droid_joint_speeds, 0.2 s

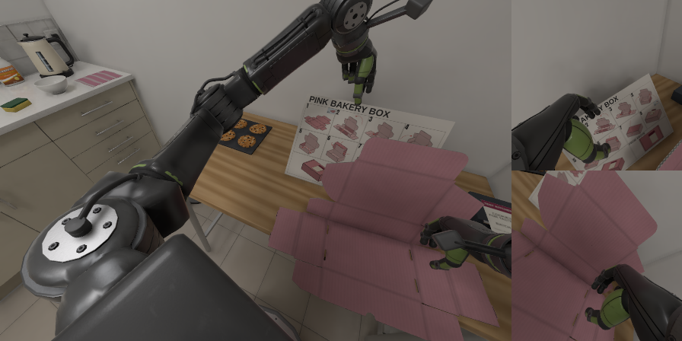R joints 42 34 -34 127 39 -103 31, 444 -151 1000, -1 -8 -100, 94 33 -3, 35, tips 15 22 124, 23 72 125, 6 71 125, -10 41 66, -22 39 60. L joints 86 29 -50 80 58 -89 50, 625 140 1199, 6 -29 -95, -99 -9 -4, 55, tips 15 -12 124, 23 -82 125, 7 -82 125, -10 -40 67, -22 -39 60. Torso joints 453. Base. Head 39 47. Camera 86 50 1422, 53 43 -73, 63 -77 0

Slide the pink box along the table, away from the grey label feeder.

[0.00, 0.00, 0.00, -0.01, 0.00, 0.00, 0.00, 0.64, 0.000, 0.000, 0.000, 0.000, 0.000, 0.000, 0.000, 0.000, 0.000, 0.000, 0.000, 0.000, 0.000, 0.000, 0.000, -0.11, 0.41, 0.13, 0.85, 0.14, -0.30, 0.08, 0.42, 0.000, 0.000, 0.000, 0.000, 0.000, 0.000, 0.000, 0.000, 0.000, 0.000, 0.000, 0.000, 0.000, 0.000, 0.000, 0.000, 0.000, 0.000, 0.00, 0.00, 0.00]
